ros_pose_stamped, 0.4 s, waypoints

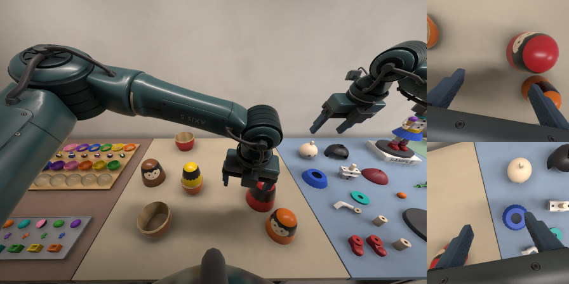R 507 -363 1024, 35 -1 -94, -1 -100 0, 75. L 364 -88 931, 20 -4 -98, -23 -97 -1, 94. Base. Head 0 36. Camera 117 -1 1257, 81 0 -59, 0 -100 0
right_pose: {position: {x: 0.5067, y: -0.3629, z: 1.0241}, orientation: {x: 0.984, y: -0.004, z: 0.176, w: 0.003}}
right_gripper: {position: 0.0755}
left_pose: {position: {x: 0.3637, y: -0.0879, z: 0.9312}, orientation: {x: 0.988, y: -0.116, z: 0.101, w: 0.009}}
left_gripper: {position: 0.0939}
base: {forward: 0.0000, left: 0.0000, turn_left: 0.000}
head: {pan: 0.000, tilt: 0.628}

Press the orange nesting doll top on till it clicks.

right_pose: {position: {x: 0.5067, y: -0.3625, z: 1.0247}, orientation: {x: 0.984, y: -0.002, z: 0.180, w: 0.000}}
left_pose: {position: {x: 0.3561, y: -0.1009, z: 0.9262}, orientation: {x: 0.988, y: -0.128, z: 0.085, w: 0.010}}
